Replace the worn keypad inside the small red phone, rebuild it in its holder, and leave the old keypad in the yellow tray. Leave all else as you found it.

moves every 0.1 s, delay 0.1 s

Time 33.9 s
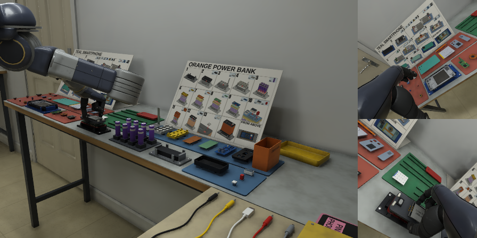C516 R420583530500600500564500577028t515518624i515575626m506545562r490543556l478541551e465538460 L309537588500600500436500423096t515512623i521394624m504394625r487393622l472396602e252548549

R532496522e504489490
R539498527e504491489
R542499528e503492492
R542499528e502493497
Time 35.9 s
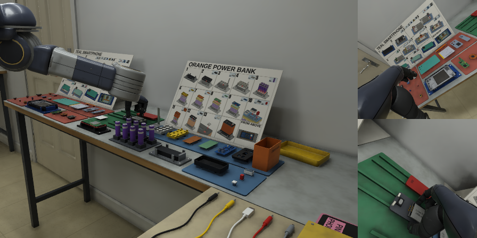C516 R458591554501600500564499577029t515517624i515576626m506545562r490543556l478541551e466536458 L309537588500600500436500423096t515512623i521394624m504394625r487393622l472396602e252548549

Rt500497500i500503500
Rt500497500i500504500
hold
Rm500499503r500499502l500499501
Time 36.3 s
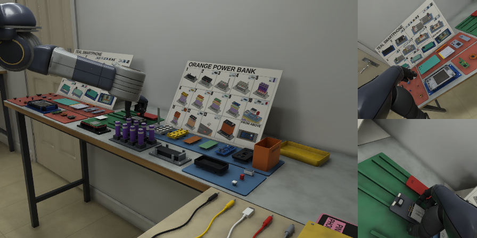C516 R458591554501600500564499577034t515514624i515580626m506545562r490543556l478541551e466536458 L309537588500600500436500423096t515512623i521394624m504394625r487393622l472396602e252548549

Rm500498507r500497503l501497503
R500496499m500498507r500498506l501498505
R500490499m500499507r500499504
R500486499m500500505
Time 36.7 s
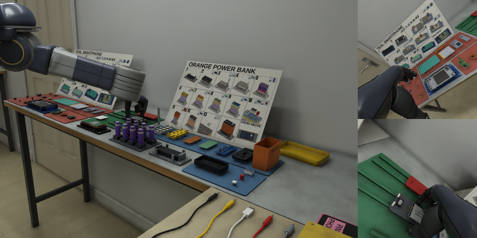C516 R458588554501600500564499577034t515513624i515580626m506543571r490541561l479539556e466535458 L309537588500600500436500423096t515512623i521394624m504394625r487393622l472396602e252548549

R500486499m500500504r500500502l500501503
R499490499r500500502l500500504
R499495499r500500502
Rr500500502
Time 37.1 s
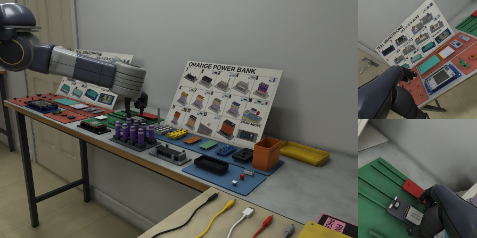C516 R458585554501600500564499577034t515513624i515580626m506543574r490541564l479539559e466533458 L309537588500600500436500423096t515512623i521394624m504394625r487393622l472396602e252548549

Rr500500502
Rr500500502
Rt500499500i500501500
Rt500494501i499507501
Rt500485501i499516500
Rt500479499i500521498
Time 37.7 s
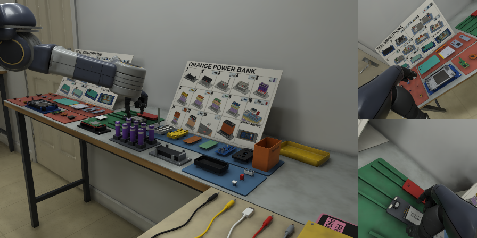C516 R458585554501600500564499577049t515503626i514592626m506543574r490541566l479539560e466533458 L309537588500600500436500423096t515512623i521394624m504394625r487393622l472396602e252548549

Rt501481498i501518497
Rt500488498i501510498
hold
hold
hold
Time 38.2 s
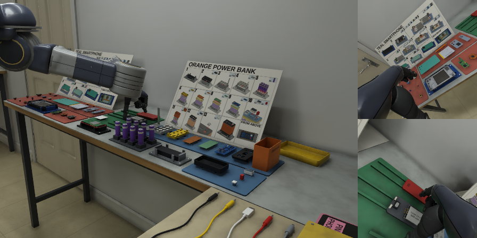C516 R458585554501600500564499577072t515488623i515606624m506543574r490541566l479539560e466533458 L309537588500600500436500423096t515512623i521394624m504394625r487393622l472396602e252548549

R494496495t500509501i500492501e501496499
R486492489500500501500t500516501i500489502e501496497
R475494482501500502500t500515499i500488501e500500493
R465497477502500502500t500512494i500487493e499505492
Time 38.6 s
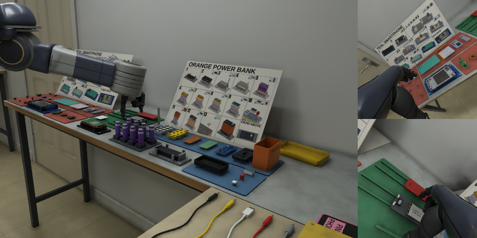C516 R451583550500600501564500577052t515502624i515595626m506543574r490541566l479539560e467533457 L309537588500600500436500423096t515512623i521394624m504394625r487393622l472396602e252548549

R461499474502500502500t501511486i500488489e498508493
R461500473501500502500t501510485i501488483e498508496
R461500473501500502500t500504491i501492488e498509498
R461501473501500503500t500504494i500497493e496510501
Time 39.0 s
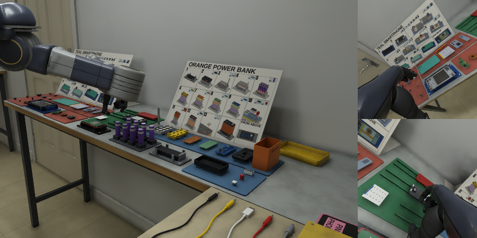C516 R432583538497600504564499576031t516514609i516577608m506543574r490541566l479539560e466536454 L309537588500600500436500423096t515512623i521394624m504394625r487393622l472396602e252548549

R461500474t499501499i499501501e497510506
R464501476500499502500t500506497i500497499m500500499r500500499l500500499e496510509
R476508484t500501500i500498499m500501500r500499500l501500500e497510505
R489514492500500501500t500504499i501494497m500500499r500500499l500500499e497509499
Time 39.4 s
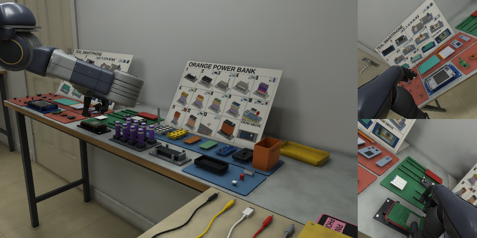C516 R419585531495600505564500577027t516518607i516576607m506544573r490540565l479539559e464541456 L309537588500600500436500423096t515512623i521394624m504394625r487393622l472396602e252548549

R497511497t500499500i500501500m500500501r500500501l500500501e498505498
hold
hold
hold
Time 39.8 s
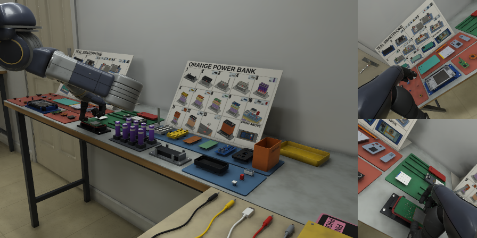C516 R418587530494600505564500577027t516518607i516576607m506543574r490540566l478539560e464542456 L309537588500600500436500423096t515512623i521394624m504394625r487393622l472396602e252548549

R500504499
R500508499l500500499
R500507499
hold
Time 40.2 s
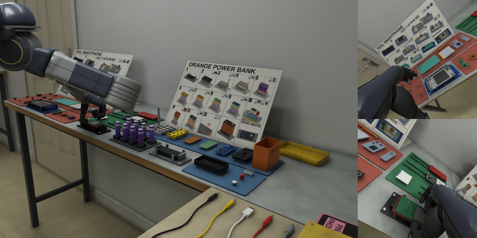C516 R418589530494600505564500577028t516517607i516577608m506543574r490540566l478539560e463543455 L309537588500600500436500423096t515512623i521394624m504394625r487393622l472396602e252548549

R500501499
R500501499
R500501499
R500501499
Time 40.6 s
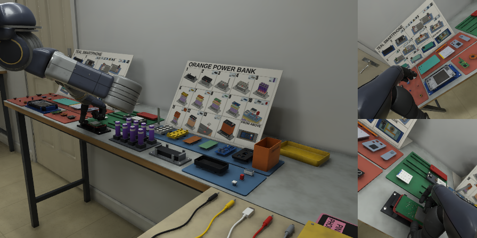C516 R418590531494600505564500577028t516517607i516577608m506543574r490540566l478539559e463543455 L309537588500600500436500423096t515512623i521394624m504394625r487393622l472396602e252548549

hold
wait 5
Rt501506499i501495500
hold
Rt501505500i501495500
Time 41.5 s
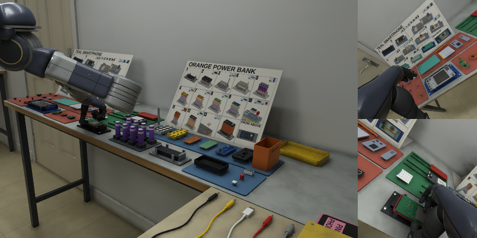C516 R418590531494600505564500577024t516520606i517574608m506543574r490540566l478539559e463543455 L309537588500600500436500423096t515512623i521394624m504394625r487393622l472396602e252548549

Rt500498500i499500500
Rt500501500i500497499m500500499r500500499
Rt500504499i500494498m500500497r500500497l501500497
Rt500506499i501493498
Rm500500497r500500497
Rt500508498i501492498m500500497r500500497l501501498
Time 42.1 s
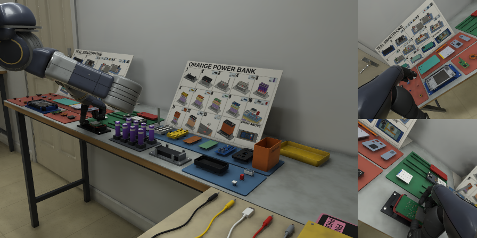C516 R418590531494600505564500577023t516520607i517572608m506543572r490540563l479539557e463543455 L309537588500600500436500423096t515512623i521394624m504394625r487393622l472396602e252548549

R499499499m500500497r500500497l501501498
R499498499m500500497r500500497l500501498
Rt501508498m500500497r500500497l500500498
R500498499
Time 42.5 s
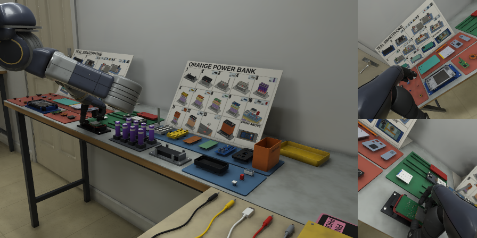C516 R418590531494600505564500577023t516521607i516572608m506543568r490540560l479540554e463543455 L309537588500600500436500423096t515512623i521394624m504394625r487393622l472396602e252548549

R500497499m500500497r500501497l500500498
hold
hold
Ri501492496m500501498r499501499l500501499
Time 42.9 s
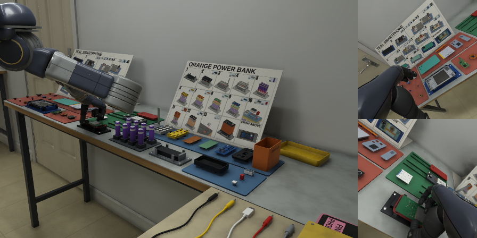C516 R418590531494600505564500577022t516521607i516572609m506543565r491541557l479540552e463543455 L309537588500600500436500423096t515512623i521394624m504394625r487393622l472396602e252548549

R499499499i502491496
R500502499t500504499i500496499r499501499l500501499
R500502499t500497501i499505503m500499508r500499507l500498506
Rm500499508
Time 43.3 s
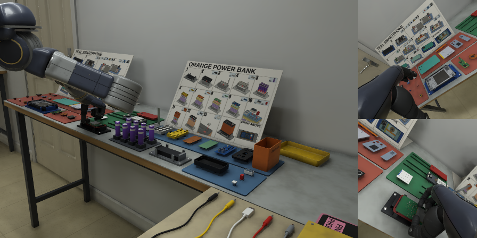C516 R418590531494600505564500577010t517529605i518563605m506544563r490542556l478541551e463544455 L309537588500600500436500423096t515512623i521394624m504394625r487393622l472396602e252548549

Ri499505502
Rm500500505
R500499499m500500504r500500502l501500502
R500497499r500500502
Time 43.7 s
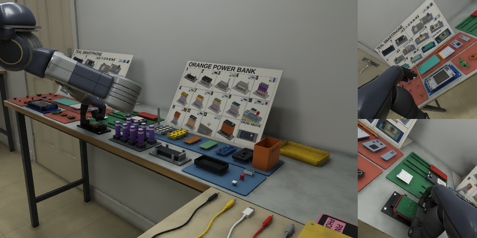C516 R418590531494600505564500577016t517525606i517569608m506543573r490540564l478539558e463544455 L309537588500600500436500423096t515512623i521394624m504394625r487393622l472396602e252548549

Rr500500502
R500498499l500500501
hold
hold
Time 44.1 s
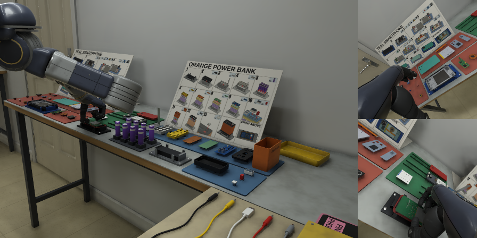C516 R418589531494600505564500577016t517525606i517569608m506543574r490540566l479539559e463543455 L309537588500600500436500423096t515512623i521394624m504394625r487393622l472396602e252548549

R500499499t500498500i500502500
R500498499t498492501i499508500
hold
Rt499495500
R499501499
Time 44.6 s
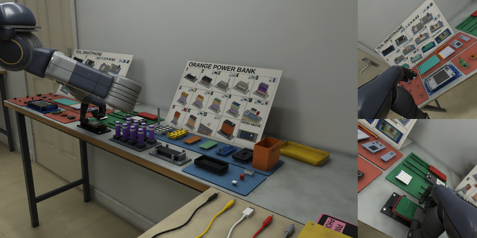C516 R418589531494600505564500577027t516518607i516576608m506543574r490540566l478539560e463543455 L309537588500600500436500423096t515512623i521394624m504394625r487393622l472396602e252548549

R500502499
R500503499
R500502499
R500502499
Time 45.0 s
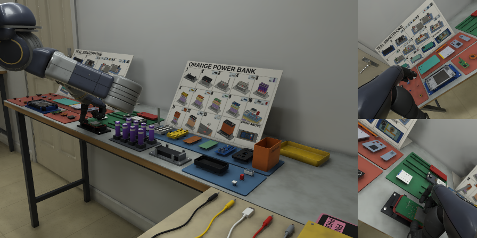C516 R418590531494600505564500577027t516518606i516577608m506543574r490540566l478539560e463544455 L309537588500600500436500423096t515512623i521394624m504394625r487393622l472396602e252548549

R500502499
hold
hold
hold
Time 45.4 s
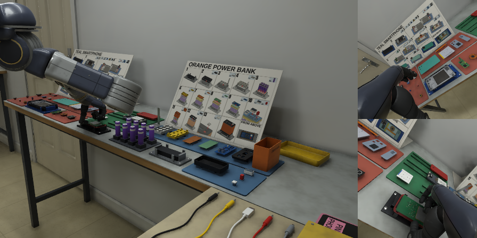C516 R418590531494600505564500577027t516518606i516577608m506543574r490540566l478539560e463544455 L309537588500600500436500423096t515512623i521394624m504394625r487393622l472396602e252548549

Rt501505500i501495500
hold
Ri501495500
Rt500499500i500498500
Rt499500500i500497499m500500499l500500499
Rt499503499i500495498m500500497r500500497l501500497
Rt500502499i501496498
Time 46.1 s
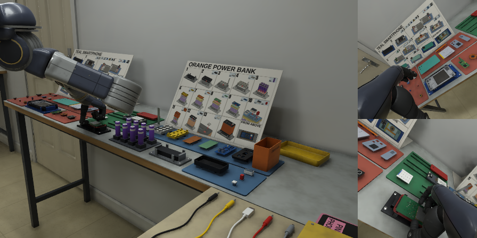C516 R418590531494600505564500577023t516520607i517572608m506543573r490540564l479539558e463544455 L309537588500600500436500423096t515512623i521394624m504394625r487393622l472396602e252548549

R500499498t501504499i501495499m500500497r500500497
R500498498t501505499i501494499m500500497r500500497l500501498
R500496499t500505499i501494498m500500497l500501498
Rt500504499m500500497r500501497
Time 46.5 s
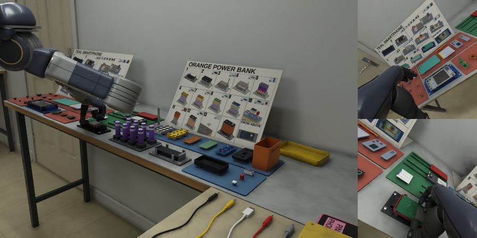C516 R418590531494600505564500577022t517521607i517572609m506543569r490540561l479540556e463544455 L309537588500600500436500423096t515512623i521394624m504394625r487393622l472396602e252548549

R500496499
hold
hold
R500500499
R500502499
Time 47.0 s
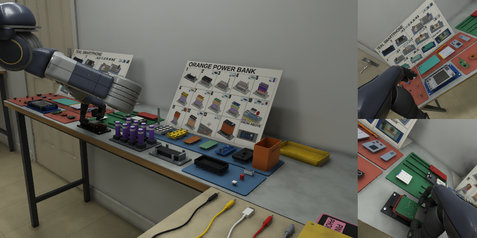C516 R418589530494600505564500577022t517520607i517571608m506543568r490541560l479540555e463544455 L309537588500600500436500423096t515512623i521394624m504394625r487393622l472396602e252548549

R499503499
hold
hold
Rt500503499i500496499
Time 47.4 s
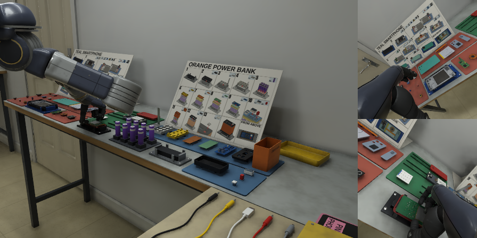C516 R418590531494600505564500577022t517521607i517572608m506543568r490541560l479540555e463544455 L309537588500600500436500423096t515512623i521394624m504394625r487393622l472396602e252548549

Rt500501500i500499500
Rt500499500i500501500
Rt500497500i500502500
Rt498496500i500504500
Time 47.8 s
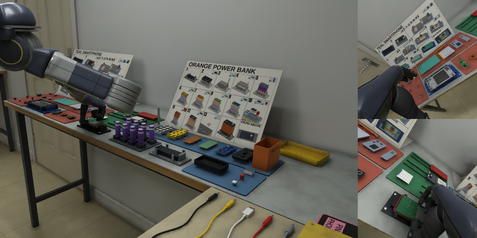C516 R418590531494600505564500577023t516520607i517572608m506543568r490541560l479540555e463544455 L309537588500600500436500423096t515512623i521394624m504394625r487393622l472396602e252548549

Rt499495501i499505500
Ri499506500m500500503r500500502l500500502
Ri499503500m500500505r500500503l500499503
R500499499t501500500m500500505r500500503l500499504
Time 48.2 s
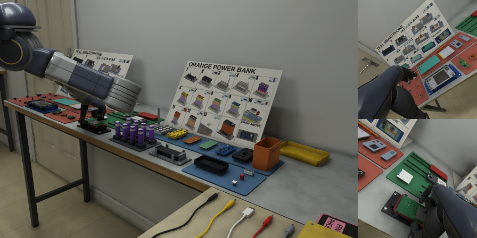C516 R418590531494600505564500577031t515515608i516578608m506543570r490541561l479540556e463544455 L309537588500600500436500423096t515512623i521394624m504394625r487393622l472396602e252548549

R500496499m500500504r500500502
R500493499r500500502
Rr500500502
R500498499
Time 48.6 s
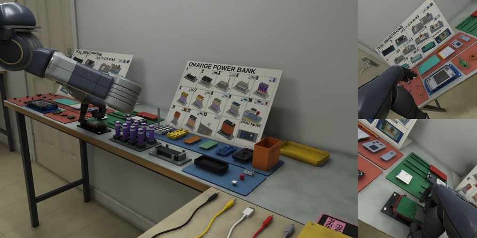C516 R418588531494600505564500577031t516515607i516578608m506543574r490541564l478539559e463544455 L309537588500600500436500423096t515512623i521394624m504394625r487393622l472396602e252548549

Rr500499501
Rr500499501
Rt500503499i501496500r500499501
Rt500504499i500495500
Rt500504499i500495500
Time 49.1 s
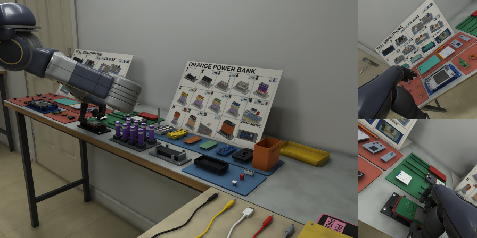C516 R418588530494600505564500577026t516518607i516575608m506543574r490540566l478539559e463544455 L309537588500600500436500423096t515512623i521394624m504394625r487393622l472396602e252548549

Rt500505500i500495500
hold
hold
hold
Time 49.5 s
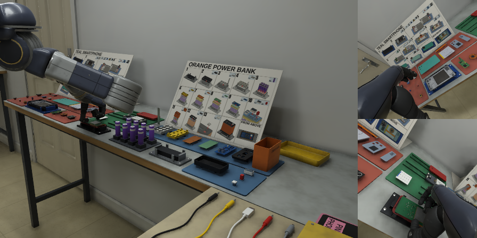C516 R418588530494600505564500577020t516522607i517571608m506543574r490540566l478539559e463544455 L309537588500600500436500423096t515512623i521394624m504394625r487393622l472396602e252548549

Rt500499499i500497499m500500499
Rt500499500i500500499m500501500
Rt500498499i500499499
Rt500503499i500497499m500500499r500501498l501500499
R501501498500498500500t501502500i500501501m500500501r500500501l500500501
R501502497501496500500r500500501
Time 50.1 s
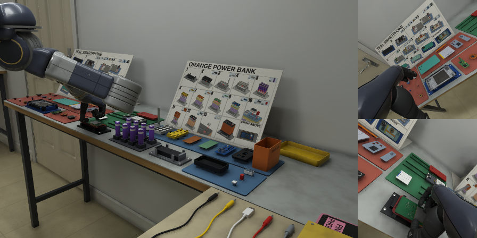C516 R418588530494600505563500577018t516523606i517568607m506544573r490540565l479539559e463543455 L309537588500600500436500423096t515512623i521394624m504394625r487393622l472396602e252548549

R501502498m500500501l500500501
R501502499500499500500
R500503499
hold
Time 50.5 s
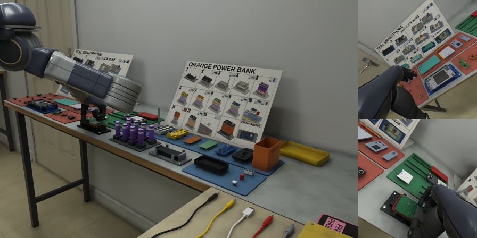C516 R419590530494600505561500579019t517523606i517570608m506544574r490540566l479539560e463543453 L309537588500600500436500423096t515512623i521394624m504394625r487393622l472396602e252548549

R500501499
hold
hold
Rt500505500i500495500
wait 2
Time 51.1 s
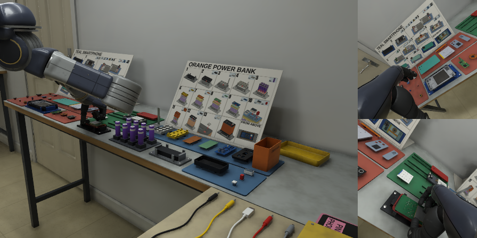C516 R419590530494600505561500579016t517525606i517568607m506544574r490540566l479539560e463543453 L309537588500600500436500423096t515512623i521394624m504394625r487393622l472396602e252548549

Rt499500500i500500501
Rt500500499i501498499m500500499r500500499l500500499
Rt500503498i501495498m500500497r500500497l501500497
Rt501504498i501494497
Rm500500497r500500497
Rt501506498i501493498m500500497r500500497l501500497
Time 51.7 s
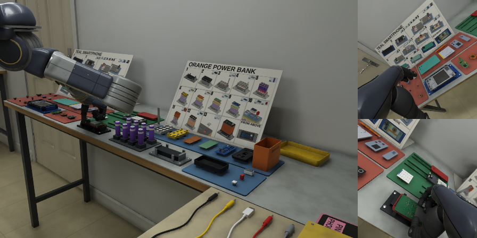C516 R419590530494600505561500579014t517526606i518567607m506544572r490540564l479539557e463543453 L309537588500600500436500423096t515512623i521394624m504394625r487393622l472396602e252548549

Rm500500497r500500497
Rt500505498m500500497r500500497
Rm500500497r500500497l500500498
hold
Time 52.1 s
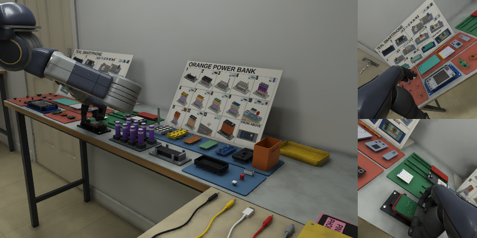C516 R419590530494600505561500579014t517526606i518567607m506544568r491540560l480539555e463543453 L309537588500600500436500423096t515512623i521394624m504394625r487393622l472396602e252548549

R499500499m500500497r500501497l500501498
R499499499
R499497499m500500497l500501499
R499495499
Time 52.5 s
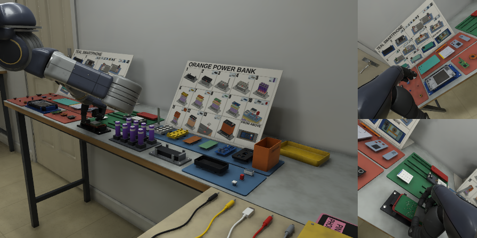C516 R419589530494600505561500579014t517527606i518567608m506544564r491541557l479540552e463543453 L309537588500600500436500423096t515512623i521394624m504394625r487393622l472396602e252548549

R500493499m500501498r499501499l500501499e502494502
R500491499
R500493499
R500497499
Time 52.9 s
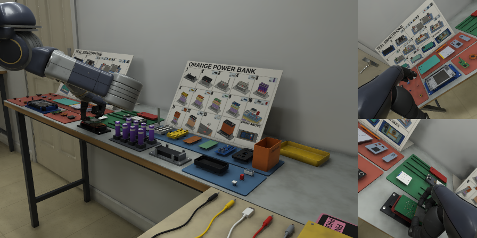C516 R418586530494600505561500579015t517527606i518567608m506545563r490541557l479541551e464541454 L309537588500600500436500423096t515512623i521394624m504394625r487393622l472396602e252548549

Rt500505498r500502499l500501500
R500499499
hold
R502498505
R505496515
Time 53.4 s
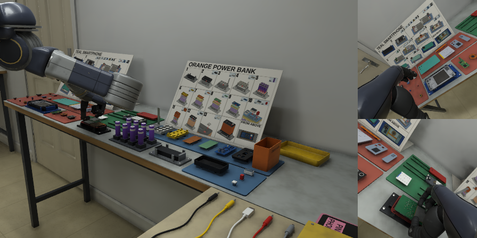C516 R419586531494600505561500579015t517526606i518567608m506545563r490543556l478542551e464541454 L309537588500600500436500423096t515512623i521394624m504394625r487393622l472396602e252548549

R509496527
R512498538501501500500e499497524
R514499544e498495528
R515499545501501499500e497495528
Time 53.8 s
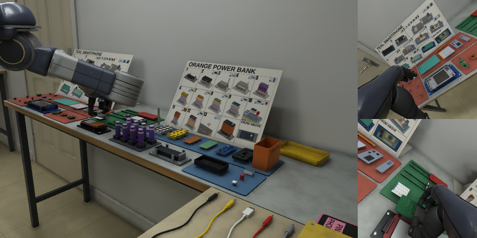C516 R424585546494600505562500578015t517526606i518567608m506545563r490543556l478542551e464540464 L309537588500600500436500423096t515512623i521394624m504394625r487393622l472396602e252548549

R515499545501501499500e495496528
R514499544e494496528
R514501542502501500500e493497526
R513505539e492499523
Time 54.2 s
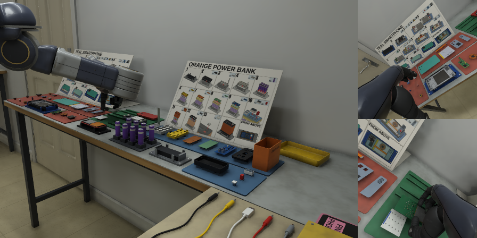C516 R431585566494600506563499578015t517526606i518567608m506545563r490543556l478542551e462538476 L309537588500600500436500423096t515512623i521394624m504394625r487393622l472396602e252548549

R510511528e492502517
R505516512501501499500
R501517501
R500514498
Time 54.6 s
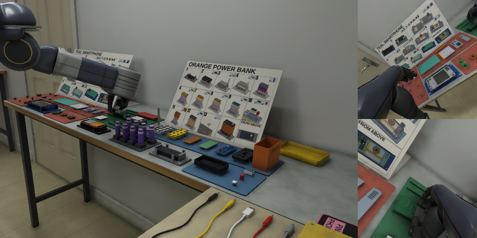C516 R434592574495600506564498577015t517526606i518567608m506545563r490543556l478542551e459540481 L309537588500600500436500423096t515512623i521394624m504394625r487393622l472396602e252548549

R500510498501500500500
hold
hold
hold
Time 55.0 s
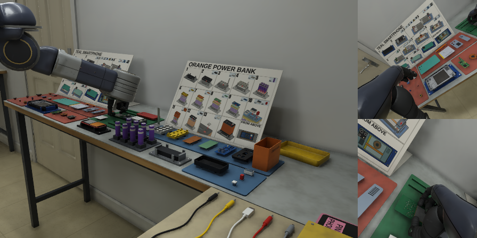C516 R434594574495600507564498577015t517527606i518567608m506545563r490543556l478542551e459542480 L309537588500600500436500423096t515512623i521394624m504394625r487393622l472396602e252548549

Rt500503499i500496498
Rt500500499i500499500
Rt500498500i500502500
Rt500497500i500503500
hold
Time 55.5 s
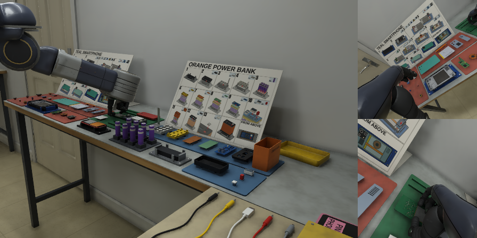C516 R434594574495600507564498577017t517525606i517568608m506545563r490543556l478542551e459542480 L309537588500600500436500423096t515512623i521394624m504394625r487393622l472396602e252548549

Ri500502500
R500497499
R500493499
R500492499m500499504r500499502l500499501
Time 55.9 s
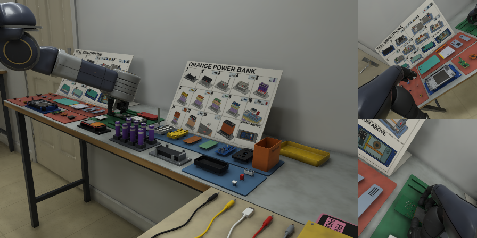C516 R434593574495600507564498577019t517524606i517570608m506545563r490543556l478542551e459541480 L309537588500600500436500423096t515512623i521394624m504394625r487393622l472396602e252548549

Rm500498507r500498506l501498505
Rt499500500m500499509r500499504l500499503
Rr500497504l501498505
Rm500501505r500498504l500499504
